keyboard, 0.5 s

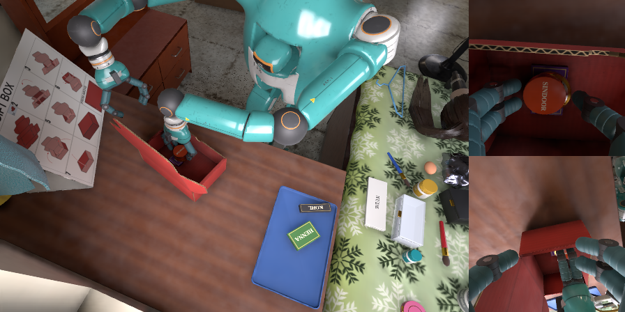R -273 646 541, 29 93 -23, 73 -6 68, 60, tips 0 -39 138, 12 38 139, -12 38 139. L -130 759 463, -1 100 0, 79 1 -61, 56, tips 0 37 145, 12 -36 146, -12 -36 146. Base. Camera 796, 5 86 51, 100 -6 0

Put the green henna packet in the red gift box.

L> d4 r43 s3 z3 thumb 0 2 0 index 0 -2 0 middle 0 -2 0
